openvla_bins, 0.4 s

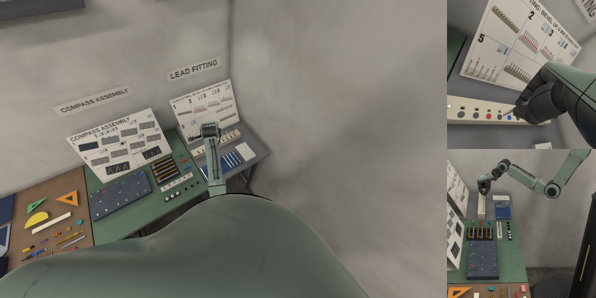R -75 -67 957, 6 49 87, -9 -86 50, 0, tips 20 47 149, 22 66 150, 8 54 76, -13 52 67. Base. Head 14 56. Camera 1689, 0 -56 -83

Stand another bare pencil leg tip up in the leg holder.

141 118 135 128 180 208 0 128 128 128 128 128 128 128 128 128 128 128 128 128 128 128 128 128
